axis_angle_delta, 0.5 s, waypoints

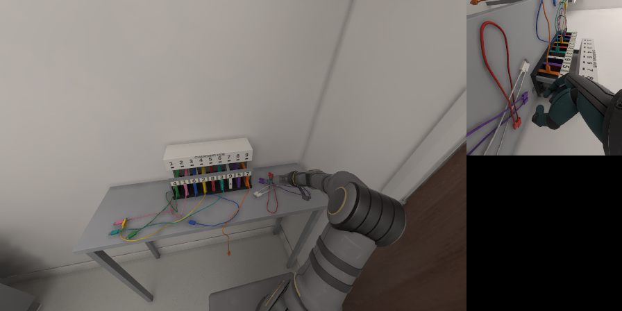R 518 -181 947, 68 -20 -71, 28 96 0, 10, tips 14 23 91, 15 55 91, 5 36 62. Base. Camera 25 137 1503, 79 -17 -59, -21 -98 0

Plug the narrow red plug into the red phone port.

position: 0.0 0.1 0.0; rotation: -0.99 -0.04 -0.11 0.1; gripper: 1.0; thumb: 0.0 0.0 0.0; index: 0.0 0.0 0.0; middle: 0.0 0.0 0.0
base: 0.0 -3.9 0.0
